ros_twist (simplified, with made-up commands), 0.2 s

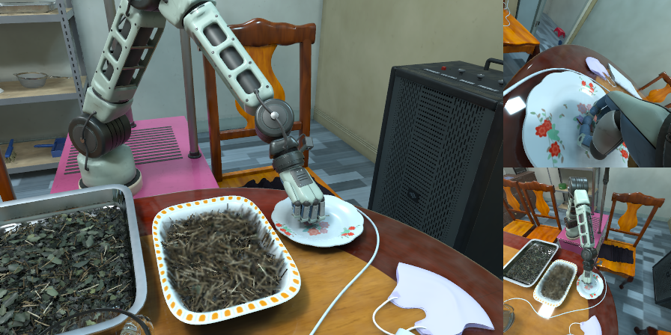R 823 340 2, 4 2 -100, 98 21 5, 0, tips 15 32 90, 17 42 91, 6 37 56, -8 34 51, -18 34 45. Camera 1377 40 451, -84 27 -46, 31 95 0

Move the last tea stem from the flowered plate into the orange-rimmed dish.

twist: {linear: {x: 0.000, y: 0.000, z: 0.000}, angular: {x: 0.00, y: 0.00, z: 0.00}}
gripper: {position: 0.000}
thumb: {thumb_x: 0.000, thumb_y: 0.000, thumb_z: 0.000}
index: {index_x: 0.000, index_y: 0.000, index_z: 0.000}
middle: {middle_x: 0.000, middle_y: 0.000, middle_z: 0.000}
ring: {ring_x: 0.000, ring_y: 0.000, ring_z: -0.005}
little: {little_x: 0.000, little_y: 0.000, little_z: 0.000}
